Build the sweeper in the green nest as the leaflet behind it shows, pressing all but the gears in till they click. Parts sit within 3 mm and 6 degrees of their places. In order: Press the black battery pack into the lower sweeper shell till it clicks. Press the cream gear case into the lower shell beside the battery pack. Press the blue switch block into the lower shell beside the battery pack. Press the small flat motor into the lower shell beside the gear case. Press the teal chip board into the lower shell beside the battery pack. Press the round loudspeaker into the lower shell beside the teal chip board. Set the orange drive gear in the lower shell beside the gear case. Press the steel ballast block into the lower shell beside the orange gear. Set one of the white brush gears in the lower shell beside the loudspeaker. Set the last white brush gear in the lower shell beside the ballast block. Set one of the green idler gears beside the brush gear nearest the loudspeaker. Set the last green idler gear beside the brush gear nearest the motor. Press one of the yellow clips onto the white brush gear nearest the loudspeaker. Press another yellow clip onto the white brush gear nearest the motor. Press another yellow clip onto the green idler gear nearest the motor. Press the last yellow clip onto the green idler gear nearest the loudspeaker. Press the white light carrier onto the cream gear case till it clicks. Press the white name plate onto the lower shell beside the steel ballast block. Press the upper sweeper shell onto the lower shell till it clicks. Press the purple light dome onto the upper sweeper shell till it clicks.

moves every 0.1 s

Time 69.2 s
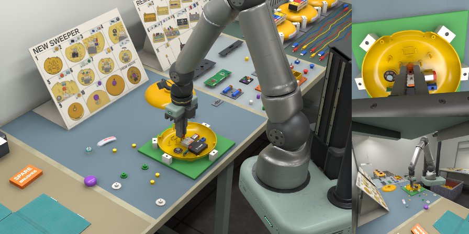C535 R507764606500600500562500578011e546630577

R500512500
R500511500
R500509500
R500505500
hold
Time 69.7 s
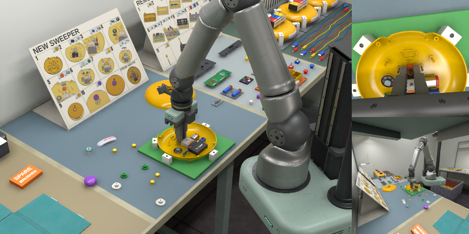C535 R507769606500600500562500578011e543632580

R500502500
R500501500
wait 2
R500501500500500500510
R500501500500500500504
R500497500
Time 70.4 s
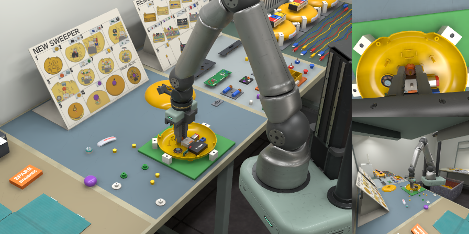C535 R507769606500600500562500578015e543632580

R500491500
R502483507500497500500
R506478519500492500500
R509481533500487500500
R512491543500483500500
